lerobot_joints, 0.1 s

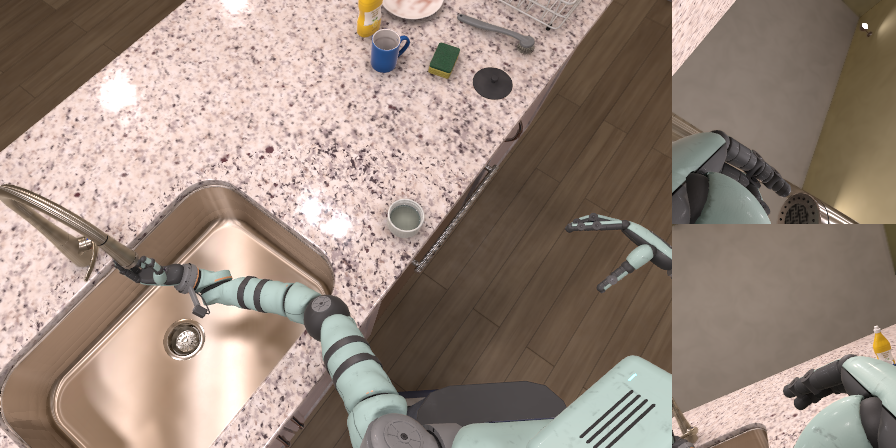R joints 53 73 -5 139 -97 57 -101, 306 -78 454, -20 90 -38, 97 25 8, 81, tips 13 -10 103, 18 89 104, 3 90 105. L joints 61 20 118 53 137 -71 2, 420 700 237, 14 24 96, -6 -97 25, 30, tips 13 -10 105, 13 -68 106, 5 -37 62. Torso joints 339. Camera 61 324 1190, 40 -3 -92, -6 -100 0
{"right_j1.pos": 53.5, "right_j2.pos": 73.4, "right_j3.pos": -5.5, "right_j4.pos": 139.3, "right_j5.pos": -97.2, "right_j6.pos": 56.8, "right_j7.pos": -101.3, "right_grip.pos": 100, "right_thumb_x.pos": 12.6, "right_thumb_y.pos": -10.3, "right_thumb_z.pos": 103.3, "right_index_x.pos": 17.8, "right_index_y.pos": 89.0, "right_index_z.pos": 104.3, "right_middle_x.pos": 3.4, "right_middle_y.pos": 89.6, "right_middle_z.pos": 105.3, "left_j1.pos": 61.1, "left_j2.pos": 20.3, "left_j3.pos": 117.8, "left_j4.pos": 52.7, "left_j5.pos": 137.4, "left_j6.pos": -70.8, "left_j7.pos": 2.5, "left_grip.pos": 37, "left_thumb_x.pos": 12.8, "left_thumb_y.pos": -10.1, "left_thumb_z.pos": 104.7, "left_index_x.pos": 12.6, "left_index_y.pos": -68.3, "left_index_z.pos": 105.6, "left_middle_x.pos": 5.4, "left_middle_y.pos": -36.7, "left_middle_z.pos": 61.7, "t1.pos": 339.2}

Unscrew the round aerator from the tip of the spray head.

{"right_j1.pos": 53.4, "right_j2.pos": 73.5, "right_j3.pos": -5.4, "right_j4.pos": 139.4, "right_j5.pos": -97.1, "right_j6.pos": 56.8, "right_j7.pos": -101.3, "right_grip.pos": 100, "right_thumb_x.pos": 12.6, "right_thumb_y.pos": -10.3, "right_thumb_z.pos": 103.3, "right_index_x.pos": 17.8, "right_index_y.pos": 89.0, "right_index_z.pos": 104.3, "right_middle_x.pos": 3.4, "right_middle_y.pos": 89.6, "right_middle_z.pos": 105.3, "left_j1.pos": 61.8, "left_j2.pos": 26.5, "left_j3.pos": 124.6, "left_j4.pos": 39.7, "left_j5.pos": 146.0, "left_j6.pos": -83.4, "left_j7.pos": -14.5, "left_grip.pos": 28, "left_thumb_x.pos": 12.8, "left_thumb_y.pos": -14.5, "left_thumb_z.pos": 104.6, "left_index_x.pos": 12.6, "left_index_y.pos": -63.6, "left_index_z.pos": 105.6, "left_middle_x.pos": 5.4, "left_middle_y.pos": -36.7, "left_middle_z.pos": 62.7, "t1.pos": 339.2}
